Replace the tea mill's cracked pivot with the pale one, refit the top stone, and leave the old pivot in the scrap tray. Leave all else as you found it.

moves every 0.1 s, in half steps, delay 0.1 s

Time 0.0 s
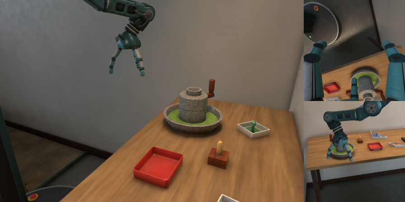C522 R477557484500600500599500516148t500416653i573542653m427542653e441477456

hold
B504500500
B514500500
B527500500
B540500500
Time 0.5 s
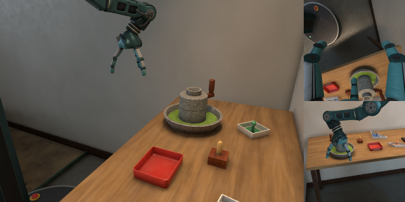C522 R480557485501600500599499516148t500416653i573542653m427542653e444477456

B551500500
B559500500
B562500501
B563500501
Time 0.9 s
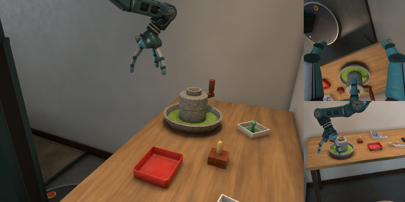C522 R503557488500600500599500516148t500416653i573542653m427542653e463477459

B560500501
B554500500
B545500500
B533500500
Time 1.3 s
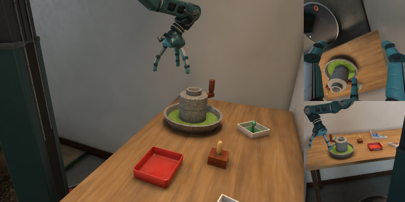C522 R528557493500600500599500516148t500416653i573542653m427542653e489477464

B520500500
hold
hold
hold
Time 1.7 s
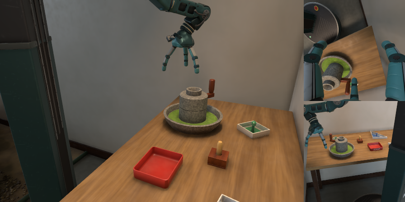C522 R535558494499600500599501516148t500416653i573542653m427542653e499477465

hold
hold
hold
hold
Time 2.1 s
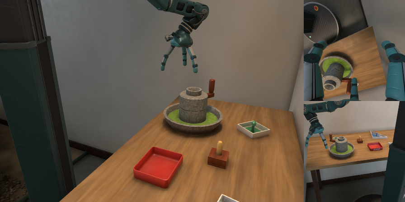C522 R534557494500600500599500516148t500416653i573542653m427542653e498477465

hold
hold
R498498500500518500500t500504500i497498500m503498500
R500500500500540500500t500509500i492495500m508495500
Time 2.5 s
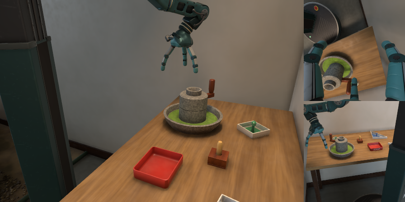C522 R534557494500600500599500515148t500416653i573542653m427542653e498477465

R502502498500558500500t500512500i490494500m510494500
R502502498500570500500t500510500i491495500m509495500
R500500500500574500500t500507500i491495500m509495500
R498498500502576500500t500505500i491495500m509495500
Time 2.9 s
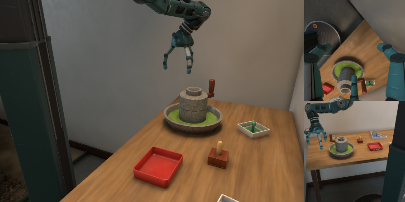C522 R534557494500600499596500471126t500429653i562536653m438536653e495481461

R498500500502576500500t500505500i491495500m509495500
R498500498500576500500t500506500i491495500m509495500
R500500500500576500500t500507500i491495500m509495500
R500500500500574500500t500508500i490494500m510494500
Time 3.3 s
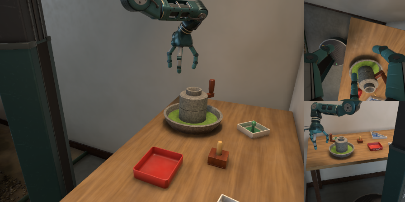C522 R534557494500600500565500424105t500436653i551529653m449529653e488487454

R500502498500562500500t500508500i490494500m510494500
R499500496500550500500t500508500i490494500m510494500
R500496486500542498500t500508500i496498500m504498500
R502490472500538498500t500508500i496498500m504498500
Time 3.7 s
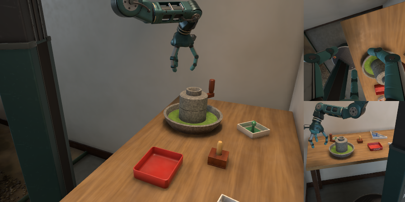C522 R534557493499600500527500404081t500445653i540523653m460523653e480492450

R502484450500534500500t500510500
R503478432500534500500t500503499i493496498m507496498
R505476416500534500500t500514497i480488494m520488494
R506476408500534500500t500503500i501500500m499500500
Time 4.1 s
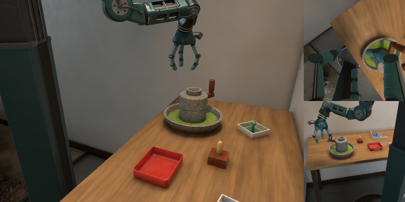C522 R535553482500600501501501400068t500454652i535520652m465520652e473495444

R505480406498534500500
R505484406498534500500
R506490408498534500500i505503501m495503501
R506498408498534502500
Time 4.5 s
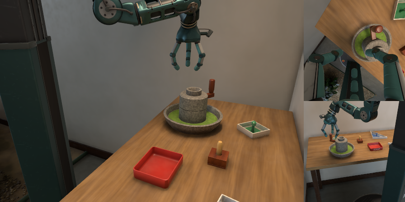C522 R536549461500600501475501403067t500458653i536521652m464521652e467497438

R505500414498534502500
R504500424500534500500
R503500442500530500500
R504500460498522500500
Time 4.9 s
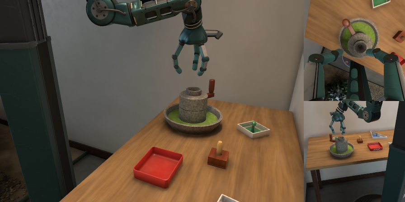C522 R537549444500600501452501412069t500458653i537521653m463521653e464498435

R501500480498512500500
hold
hold
hold
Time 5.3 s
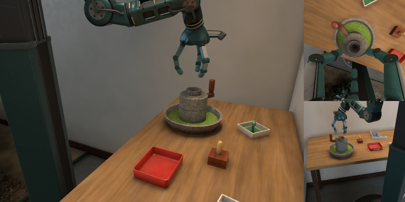C522 R537549440500600501445500416069t500458653i537521653m463521653e463498434

hold
R500498500e502510500
Re504520501
Re504530499
Re506532499
